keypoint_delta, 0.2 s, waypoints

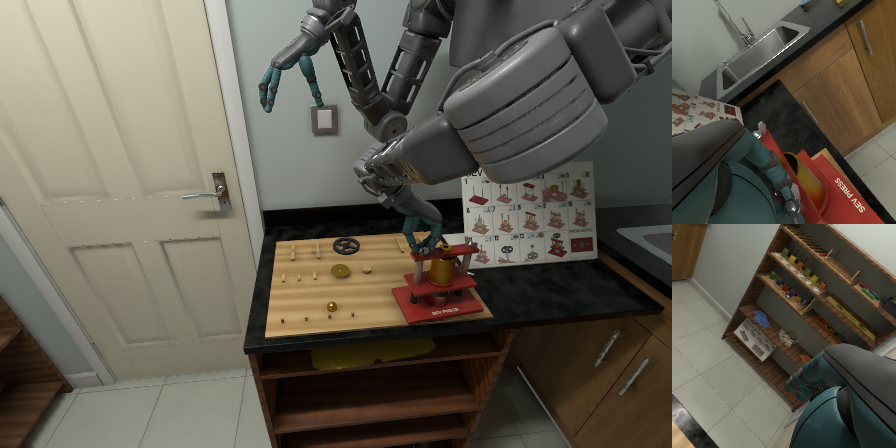R -95 124 724, 0 100 0, -94 0 -35, 96, tips 15 -12 123, 21 106 124, 4 106 125, -13 107 122. L 184 416 582, 1 100 0, -100 1 -7, 4, tips 19 -36 123, 23 -62 126, 6 -49 122, -10 -43 56. Base. Camera 1465, -1 51 86, 100 2 0

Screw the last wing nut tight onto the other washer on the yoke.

R500500500 L502500500493500499502501499t500503500i500497500m500497500r500501501
